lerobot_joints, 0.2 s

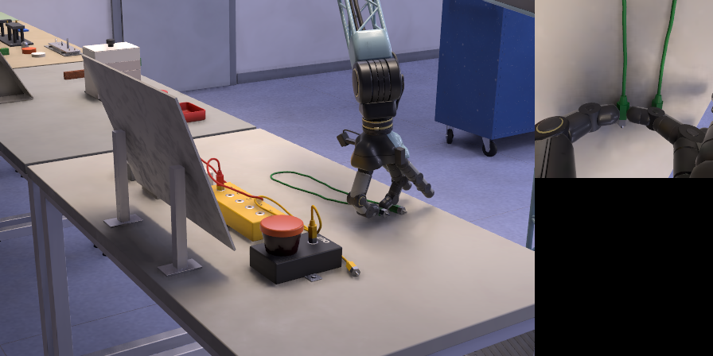R joints -3 81 47 96 103 -50 56, 562 377 15, -8 -6 -99, -84 -53 10, 8, tips 0 -18 157, 30 120 160, 0 14 159, -30 121 160. Torso joints 715. Camera 1031 1958 647, -14 -94 -33, -99 15 0
{"j1.pos": -2.6, "j2.pos": 81.0, "j3.pos": 46.9, "j4.pos": 96.1, "j5.pos": 102.9, "j6.pos": -50.1, "j7.pos": 55.7, "grip.pos": 5, "thumb_x.pos": 0.0, "thumb_y.pos": -17.8, "thumb_z.pos": 157.4, "index_x.pos": 30.3, "index_y.pos": 120.3, "index_z.pos": 160.3, "middle_x.pos": 0.0, "middle_y.pos": 13.6, "middle_z.pos": 159.4, "ring_x.pos": -30.3, "ring_y.pos": 120.9, "ring_z.pos": 160.4, "t1.pos": 714.7}

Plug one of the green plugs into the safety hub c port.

{"j1.pos": -2.0, "j2.pos": 79.5, "j3.pos": 47.7, "j4.pos": 97.3, "j5.pos": 103.8, "j6.pos": -50.7, "j7.pos": 55.6, "grip.pos": 0, "thumb_x.pos": 0.0, "thumb_y.pos": -14.3, "thumb_z.pos": 156.2, "index_x.pos": 30.3, "index_y.pos": 116.3, "index_z.pos": 163.3, "middle_x.pos": 0.0, "middle_y.pos": 7.1, "middle_z.pos": 156.9, "ring_x.pos": -30.3, "ring_y.pos": 120.0, "ring_z.pos": 161.5, "t1.pos": 714.6}
